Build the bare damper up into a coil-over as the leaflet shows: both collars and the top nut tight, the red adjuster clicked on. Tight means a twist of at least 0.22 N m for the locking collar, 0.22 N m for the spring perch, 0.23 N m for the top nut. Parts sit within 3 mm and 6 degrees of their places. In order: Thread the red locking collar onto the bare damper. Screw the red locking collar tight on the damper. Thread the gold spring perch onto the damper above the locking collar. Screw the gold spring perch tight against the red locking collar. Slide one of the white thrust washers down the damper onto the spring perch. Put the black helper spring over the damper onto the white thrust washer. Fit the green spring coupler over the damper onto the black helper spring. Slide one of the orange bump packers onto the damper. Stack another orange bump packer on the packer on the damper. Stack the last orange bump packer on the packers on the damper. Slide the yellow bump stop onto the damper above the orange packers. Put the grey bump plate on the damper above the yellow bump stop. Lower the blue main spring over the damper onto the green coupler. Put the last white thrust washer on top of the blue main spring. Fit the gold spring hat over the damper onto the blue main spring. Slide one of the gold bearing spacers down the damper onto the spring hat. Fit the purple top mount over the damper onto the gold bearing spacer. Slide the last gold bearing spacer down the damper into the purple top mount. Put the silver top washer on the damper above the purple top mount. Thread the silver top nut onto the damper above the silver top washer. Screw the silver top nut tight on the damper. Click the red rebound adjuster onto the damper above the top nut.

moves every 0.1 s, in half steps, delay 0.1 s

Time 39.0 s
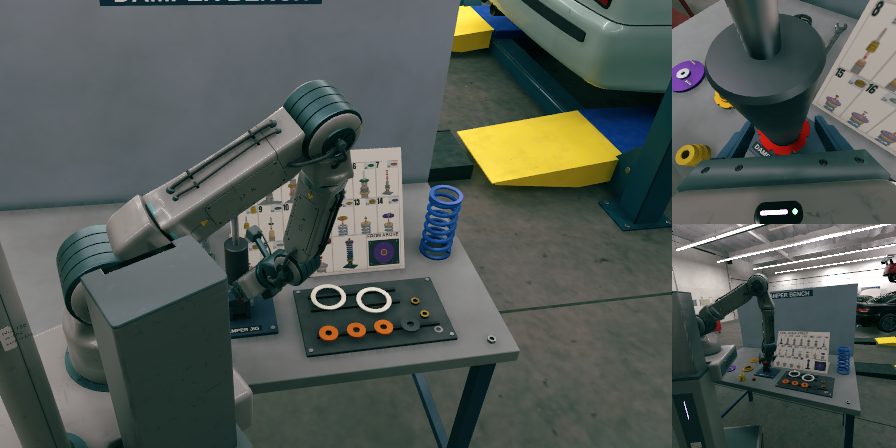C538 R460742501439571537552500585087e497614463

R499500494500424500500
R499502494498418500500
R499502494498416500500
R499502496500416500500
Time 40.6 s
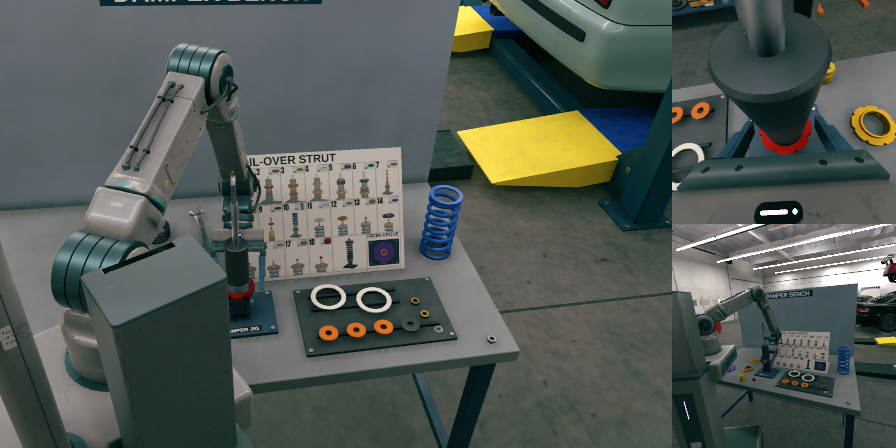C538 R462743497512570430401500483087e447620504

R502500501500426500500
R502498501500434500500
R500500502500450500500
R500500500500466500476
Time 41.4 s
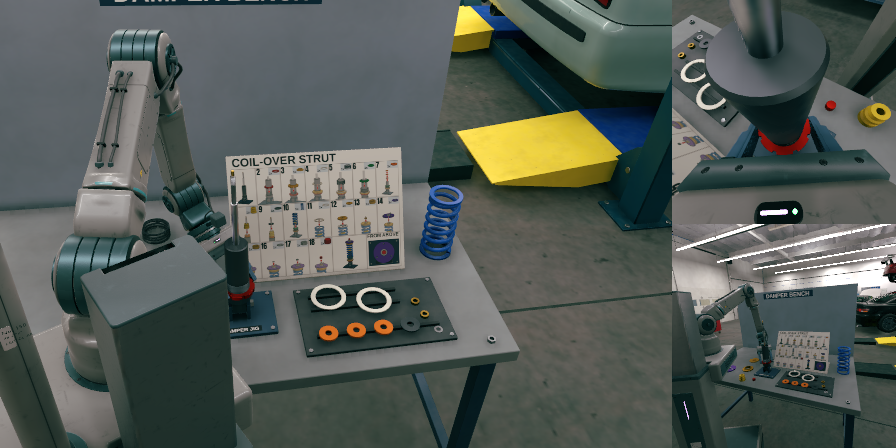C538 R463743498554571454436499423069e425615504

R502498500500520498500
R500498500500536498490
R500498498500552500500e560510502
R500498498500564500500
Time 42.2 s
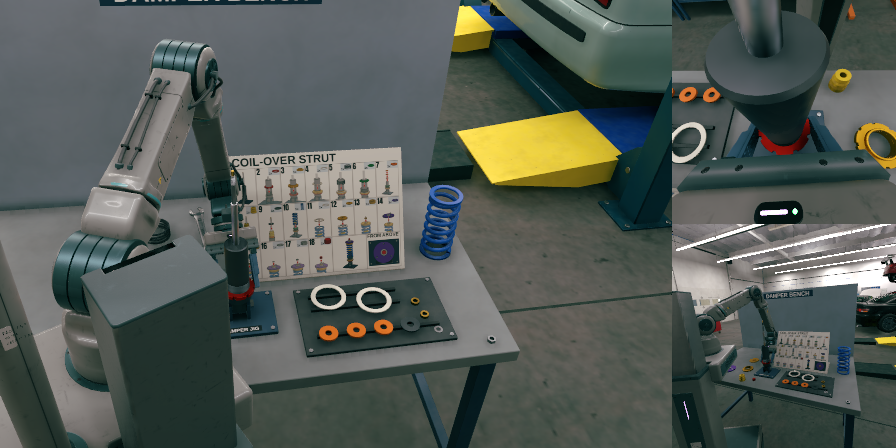C538 R462743497517570431403499476069e444620504

R496498501500574500500
R496498501500574500500e572506476
R497498503500574500500
R497498503500574500500
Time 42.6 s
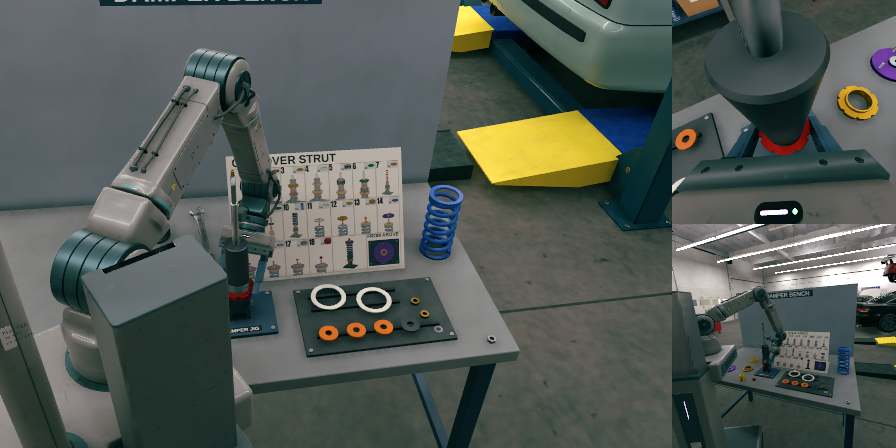C538 R461743497475570433406500535069e462622499

R497498503500574500500
R497498505500574500500
R497498505500574500500
R497498505500574500500
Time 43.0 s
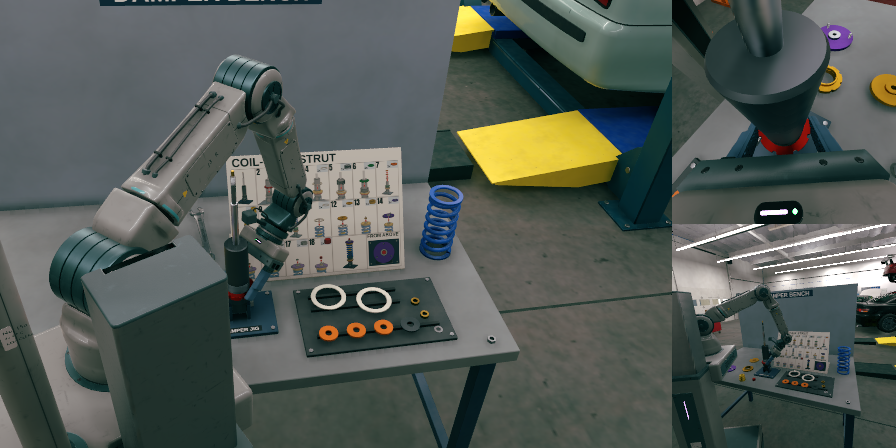C538 R460743498445570455437500577069e475620491

R499498506500576500500
R499498506500576500500e558482443
R499498506500574500500
R499498506500574500500
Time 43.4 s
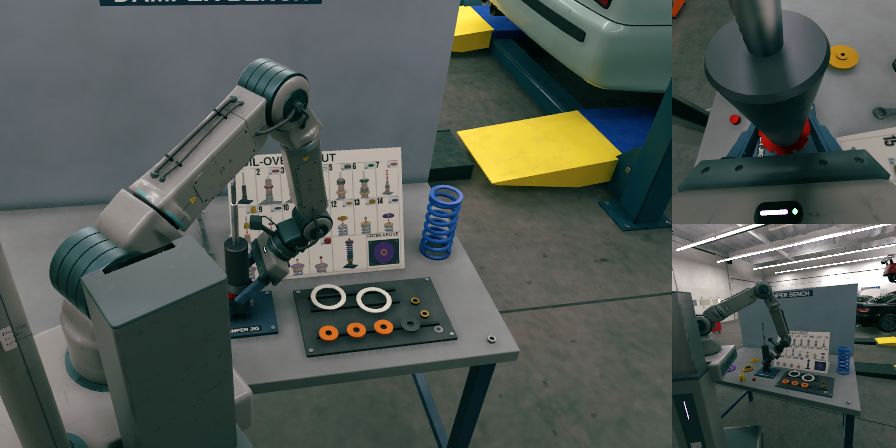C538 R460743499430570490486500599069e486617480

R502498508500574500500
R502498508500574500500
R502498508500570500500
R503498505500564500500
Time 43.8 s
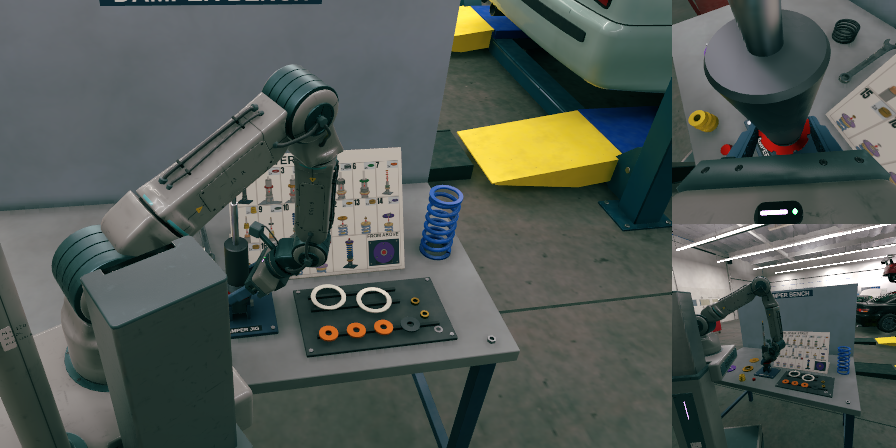C538 R460743500433571522532500595069e494615469

R503498505500550502500
R503498503500534502500e535510442
R501498504500518500500
hold
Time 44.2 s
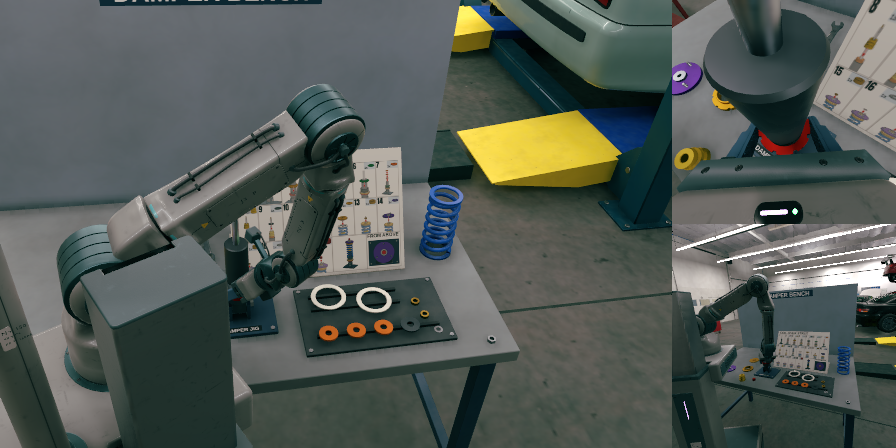C538 R460743500446571546565500576069e504616453

hold
R500500500
hold
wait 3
R500500500500500500518
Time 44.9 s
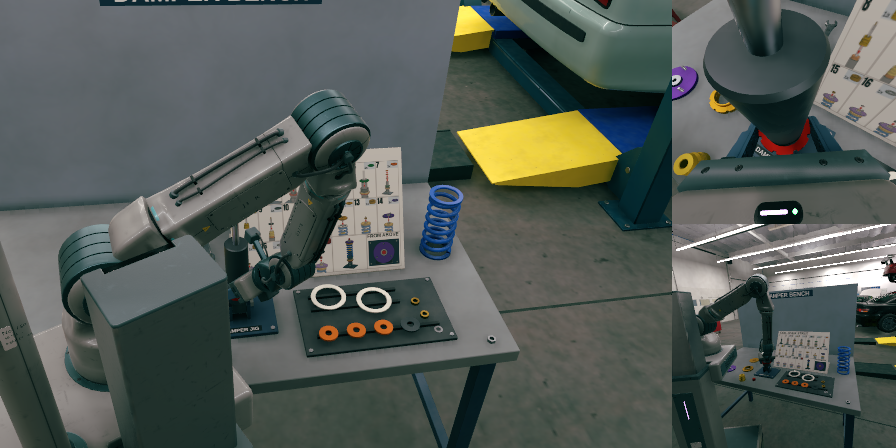C538 R460743500447571547566500575069e504616453

hold
hold
hold
R499500502500492500500
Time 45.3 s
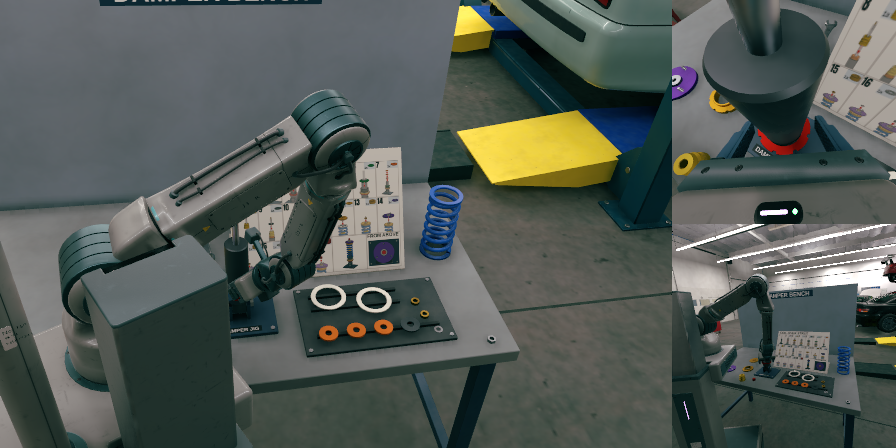C538 R460743500447571547566500575087e504616453

R499498502500478502500
R499498502500462502500
R500500498500444500500
R497500495500430498500
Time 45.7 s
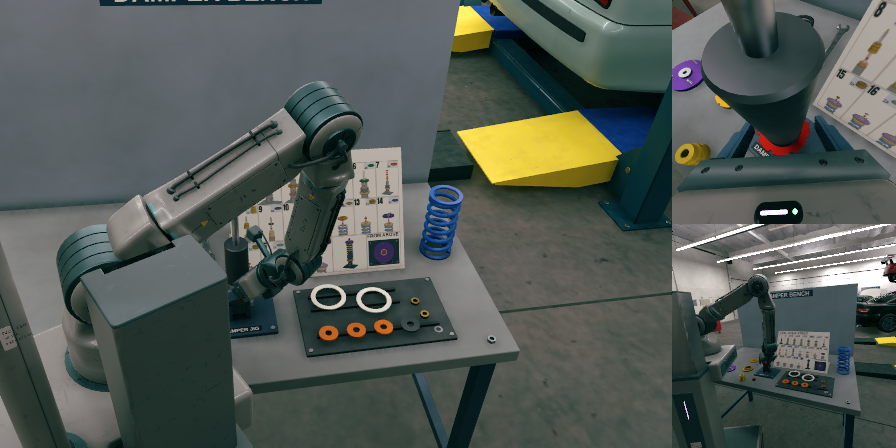C538 R460743501440570539555500584087e500615460

R497500495500424498500
R499500494498420500500
R501502494498418500500
R501502496500418500500
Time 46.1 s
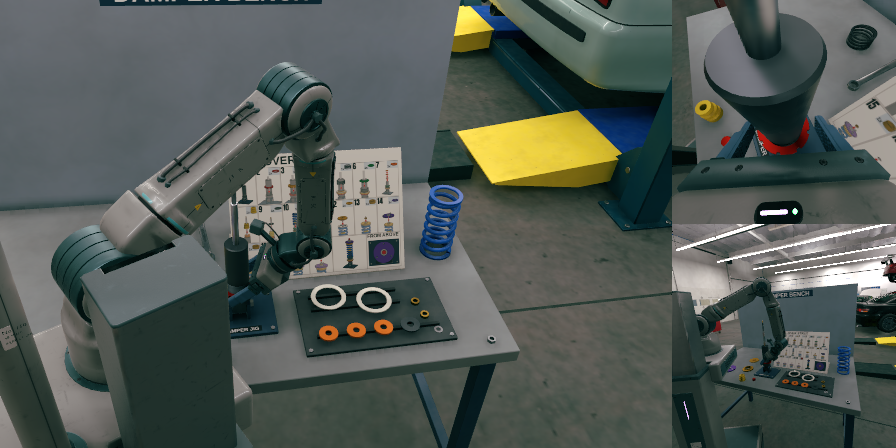C538 R460743499429570498497500600087e486617480

R499500496500420500500
R501500496500420500500
R501500496500418500500
R501500496500418500500
